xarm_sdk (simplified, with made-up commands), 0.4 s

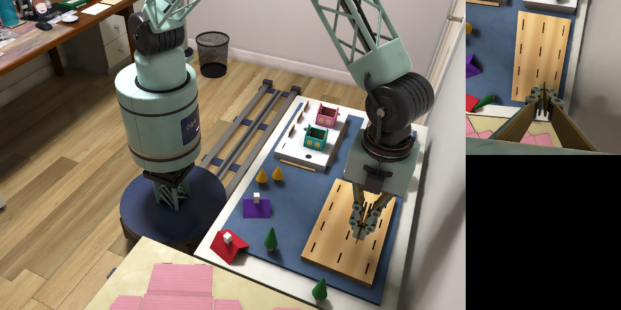R 814 -369 907, 2 -1 -100, 100 -2 2, 1. Camera 808 -1013 1629, -33 68 -66, 90 44 0
arm.set_servo_cartesian([814.2, -368.6, 907.1, 179.0, 0.5, 89.1])
arm.set_gripper_position(3)

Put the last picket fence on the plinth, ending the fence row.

arm.set_servo_cartesian([724.2, -278.7, 908.6, 179.9, 0.0, 89.6])
arm.set_gripper_position(0)
